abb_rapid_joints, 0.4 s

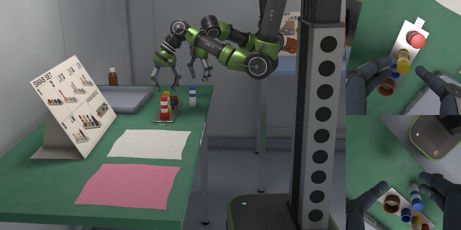R joints -32 -15 129 -40 -100 -115, 359 -130 115, 0 -1 -100, -71 70 -1, 53, tips 0 -36 145, 12 35 146, -12 35 146. L joints -27 4 111 -25 -84 -144, 498 64 124, 0 1 -100, 97 24 0, 41, tips 0 29 145, 12 -28 147, -12 -28 147. Torso joints 666. Base. Camera 408 1756 595, 4 -94 -33, -100 -3 -4
T_ROB_R: MoveAbsJ [-32.1,-14.9,128.6,-39.9,-100.0,-115.5], vmax, fine, tool0;
T_ROB_R: g_MoveTo 53.3;
T_ROB_R: Set_thumb [0.0,-35.6,145.2];
T_ROB_R: Set_index [11.5,34.8,146.3];
T_ROB_R: Set_middle [-11.5,34.8,146.3];
T_ROB_L: MoveAbsJ [-26.7,4.2,111.0,-25.3,-83.8,-143.8], vmax, fine, tool0;
T_ROB_L: g_MoveTo 40.6;
T_ROB_L: Set_thumb [0.0,29.5,145.4];
T_ROB_L: Set_index [11.5,-28.5,147.1];
T_ROB_L: Set_middle [-11.5,-28.0,146.9];
Set_torso [665.9];
Set_base [0.0,0.0,0.0];

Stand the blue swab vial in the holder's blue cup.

T_ROB_R: MoveAbsJ [-36.0,-8.8,125.3,-31.5,-90.4,-133.0], vmax, fine, tool0;
T_ROB_R: g_MoveTo 53.8;
T_ROB_R: Set_thumb [0.0,-35.8,145.2];
T_ROB_R: Set_index [11.5,35.2,146.4];
T_ROB_R: Set_middle [-11.5,35.2,146.4];
T_ROB_L: MoveAbsJ [-17.1,-3.2,124.9,-29.2,-92.6,-140.2], vmax, fine, tool0;
T_ROB_L: g_MoveTo 48.0;
T_ROB_L: Set_thumb [0.0,32.8,145.9];
T_ROB_L: Set_index [11.5,-32.6,146.9];
T_ROB_L: Set_middle [-11.5,-32.2,146.8];
Set_base [-0.1,0.1,0.0];
